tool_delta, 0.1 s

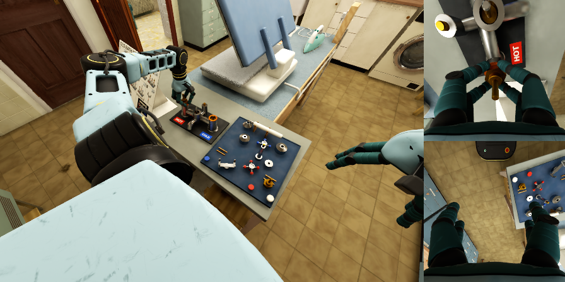R 301 302 119, 0 100 0, -59 0 81, 112, tips 19 -66 131, 19 66 131, -19 66 131, -19 -66 131. L -135 536 636, 1 100 1, -76 1 -65, 11, tips 21 12 129, 19 -15 130, -19 -9 129, -19 11 129. Base. Head 54 53. Camera 634, 0 81 59, 100 0 0

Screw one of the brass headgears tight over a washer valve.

R501500500500500500500 L500501500500500500489t499497499i501508497m501504498r501495498 B500500500
